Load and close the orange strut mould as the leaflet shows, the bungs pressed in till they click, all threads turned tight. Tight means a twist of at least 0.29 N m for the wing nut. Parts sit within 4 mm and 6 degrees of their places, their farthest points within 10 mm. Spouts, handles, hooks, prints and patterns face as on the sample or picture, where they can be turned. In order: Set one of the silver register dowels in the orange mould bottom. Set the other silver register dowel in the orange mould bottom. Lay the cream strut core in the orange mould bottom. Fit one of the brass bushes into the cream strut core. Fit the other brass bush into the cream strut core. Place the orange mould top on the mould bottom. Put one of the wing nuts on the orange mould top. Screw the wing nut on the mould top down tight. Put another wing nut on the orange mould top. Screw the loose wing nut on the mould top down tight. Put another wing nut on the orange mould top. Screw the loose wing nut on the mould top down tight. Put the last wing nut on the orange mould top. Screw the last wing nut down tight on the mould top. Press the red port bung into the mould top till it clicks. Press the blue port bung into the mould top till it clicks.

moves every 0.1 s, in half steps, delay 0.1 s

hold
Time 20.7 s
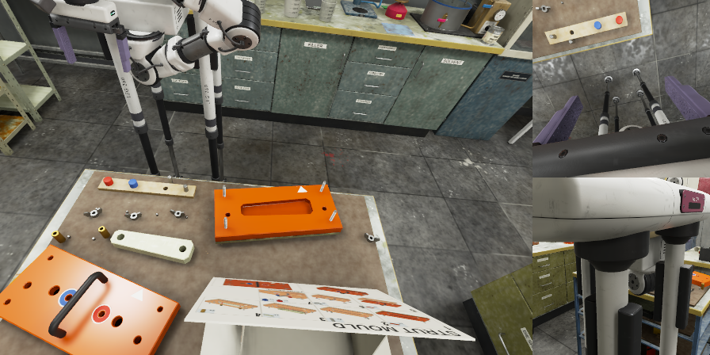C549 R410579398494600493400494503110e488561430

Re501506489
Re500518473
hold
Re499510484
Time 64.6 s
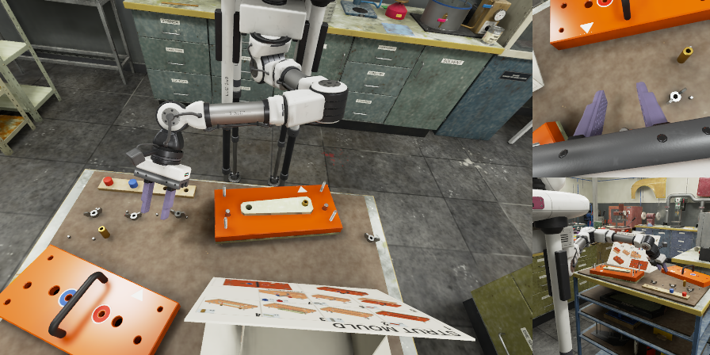C549 R442635334480577440405500531040e543585391

R384514478499510502500
R392518480500508500500
R404522481500508500500
R431524486
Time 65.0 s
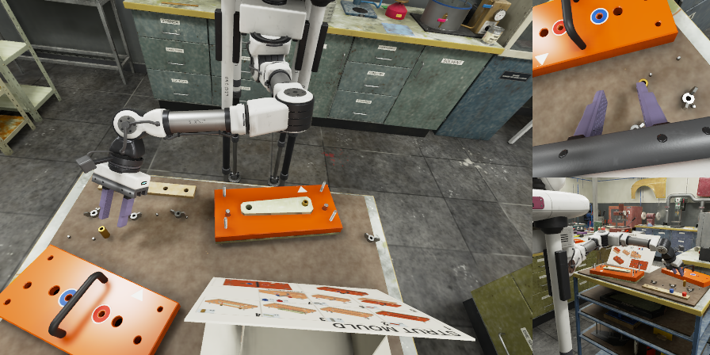C549 R419638330477578442407500537040e523588385

R460524491
R482514496
hold
hold
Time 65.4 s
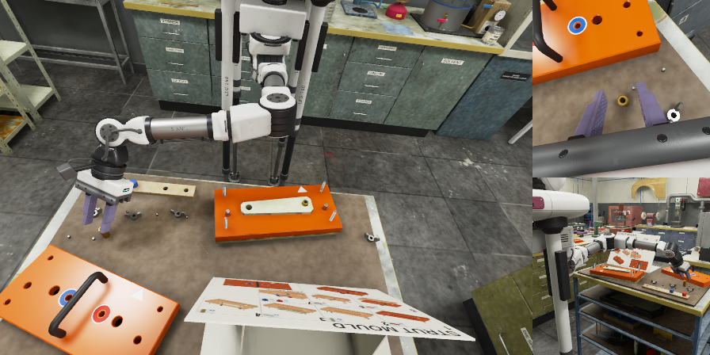C549 R411642328475578442408499538040e513592383

R503500499
hold
hold
R502516501
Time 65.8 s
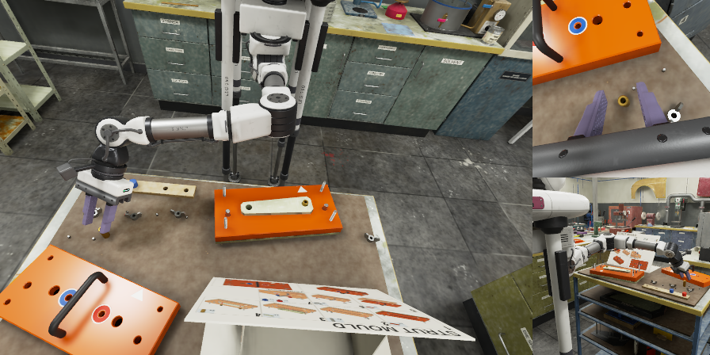C549 R411642328475578442408499538040e513592383

R502530501
R503528499
hold
hold
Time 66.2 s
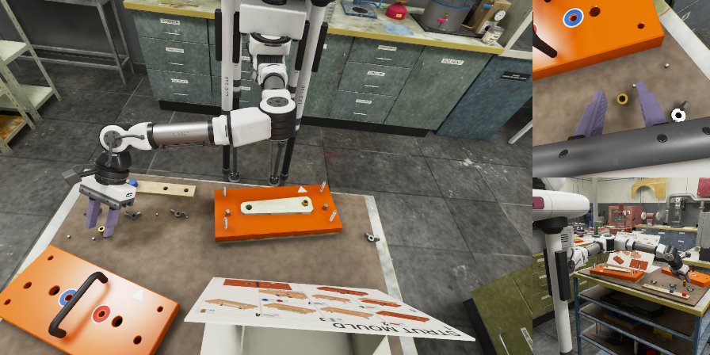C549 R412646328475578442408499538040e514594383

hold
hold
R500500500500500500460
hold
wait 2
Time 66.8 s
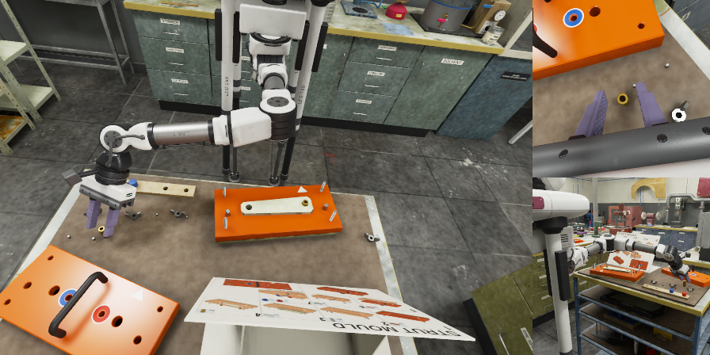C549 R412646328475577442408499538032e514594383

hold
hold
R500498500
R502486501
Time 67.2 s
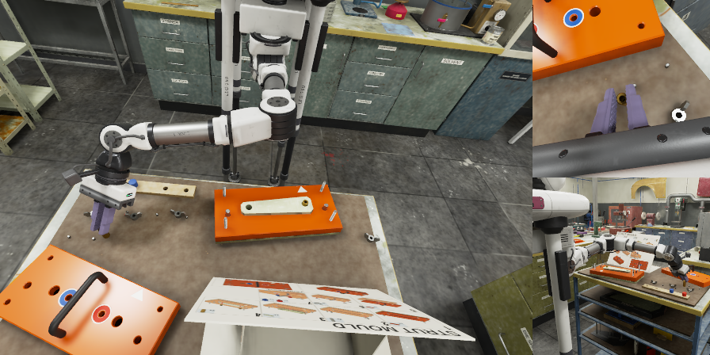C549 R412646328475577442408499538014e514594383

R505470503
R528458507500498500500
R556458512
R586460516500496500500
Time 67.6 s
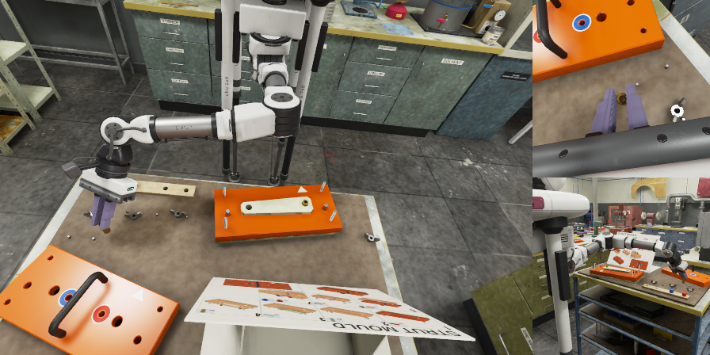C549 R415640329476577442407499538014e516591383

R603466522500496500500
R611472524500494500500
R615478526500494500500e604476538
R615482526500494500500
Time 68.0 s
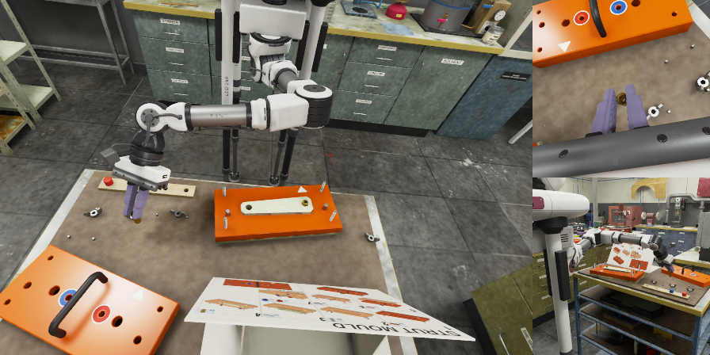C549 R436633334477577440406499535014e534587388

R617484525501494498500
R617484525501494498500
R617486525500494500500
R617486525500494500500
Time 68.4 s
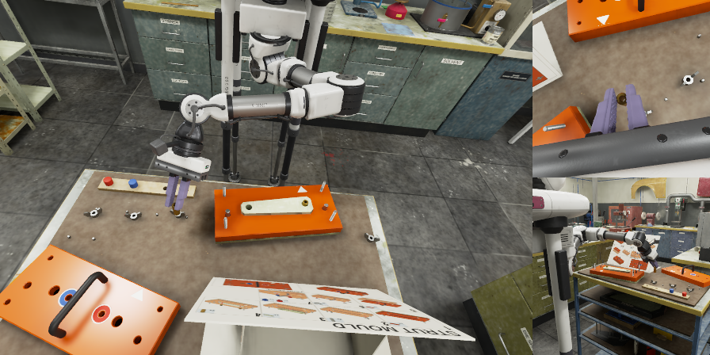C549 R459630339480577439405500531014e554583397

R617488525500494500500
R615492524502494501500
R613496525502494501500
R606500524
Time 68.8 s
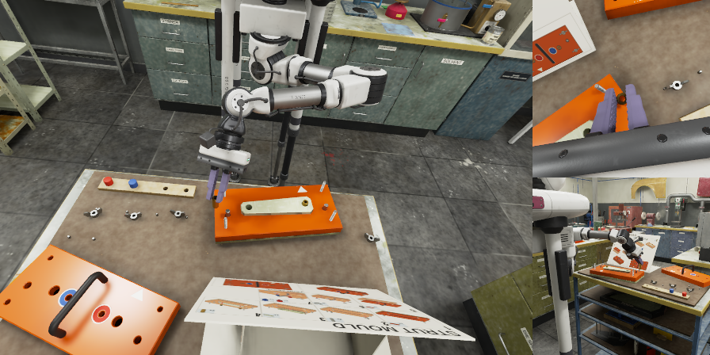C549 R482628344482577438404499528014e573584413

R594506522501496498500
R567516513
R539520506
R516514504500500500500
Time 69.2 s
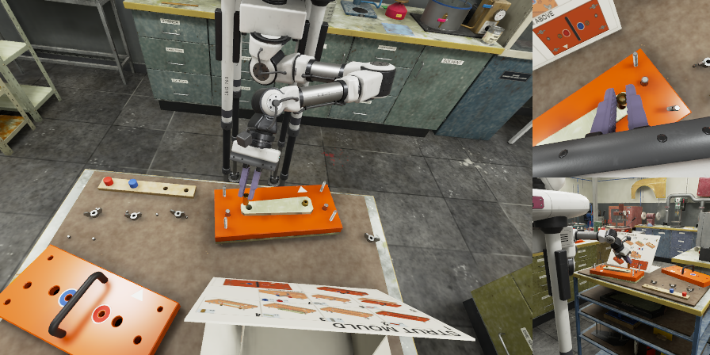C549 R498629348483577438403500526014e585587428

R506506501
hold
hold
hold
R500516500
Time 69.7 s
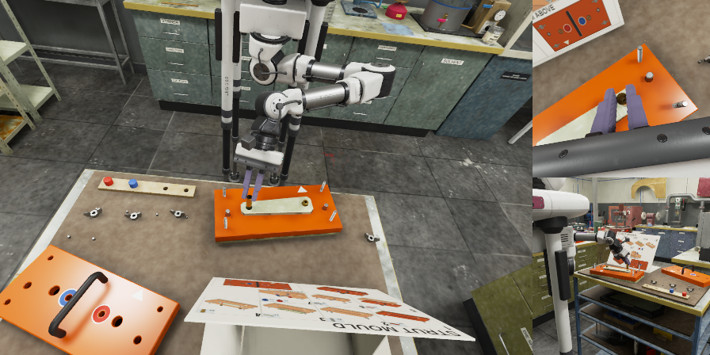C549 R500631348483577438403500526014e587589430

R500534500
R500546500
R500546500500500500500
R500530500e499508497
